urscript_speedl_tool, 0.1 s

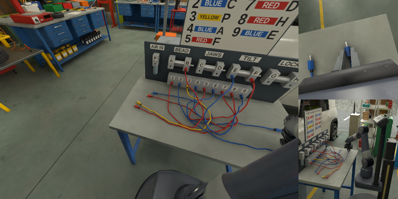R 638 514 164, 56 82 -13, -21 -1 -98, 16. Base. Camera 531, 0 73 69, 100 0 0

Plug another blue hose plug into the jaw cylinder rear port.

speedl(in_tool([0.048, -0.005, -0.075, 0.02, 0.00, -0.04]), a=5)
rq_move(255)
set_base([0.000, 0.000, 0.00])
